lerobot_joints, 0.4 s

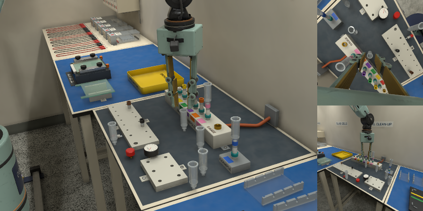R joints 21 29 104 0 48 -66, 712 -256 118, 0 0 -100, -71 70 0, 41. Torso joints 21. Base. Camera 307 -1204 600, 29 85 -44, 93 -35 -7
{"j1.pos": 20.6, "j2.pos": 28.6, "j3.pos": 103.6, "j4.pos": 0.2, "j5.pos": 48.0, "j6.pos": -66.2, "grip.pos": 23, "t1.pos": 21.4, "forward.pos": 0.0, "left.pos": 0.0, "turn_left.pos": 0.0}

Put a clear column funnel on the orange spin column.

{"j1.pos": 20.5, "j2.pos": 29.0, "j3.pos": 104.0, "j4.pos": -0.2, "j5.pos": 46.8, "j6.pos": -65.9, "grip.pos": 23, "t1.pos": 21.4, "forward.pos": 0.0, "left.pos": -0.1, "turn_left.pos": 0.0}
